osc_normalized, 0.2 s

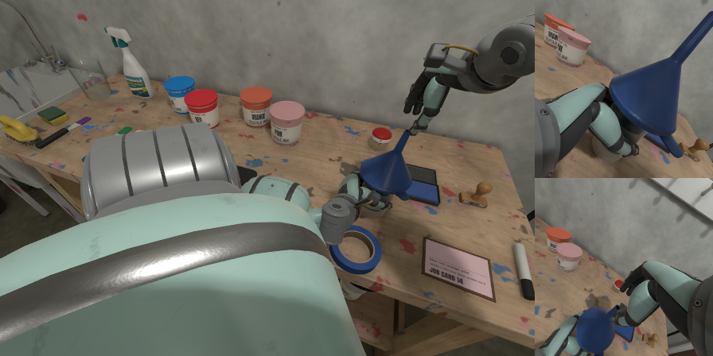R 482 325 288, 1 15 -99, 61 78 13, 43, tips 15 18 125, 22 76 126, 4 76 125, -12 77 122. L 488 329 68, 87 -16 -46, -18 -98 1, 68, tips 15 -3 125, 21 -84 125, 4 -86 126, -12 -86 122. Camera 81 74 544, 26 63 -73, 92 -40 -1

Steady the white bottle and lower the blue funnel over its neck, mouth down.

[-0.078, -0.097, 0.096, 0.000, 0.000, 0.000, 0.08, 0.000, 0.000, 0.000, 0.000, 0.000, 0.000, 0.000, 0.000, 0.000, 0.000, 0.000, 0.000, 0.000, 0.000, 0.000, 0.000, 0.000, 0.000, -0.10, 0.000, 0.000, 0.000, 0.000, 0.000, 0.000, 0.000, 0.000, 0.000, 0.000, 0.000, 0.000]
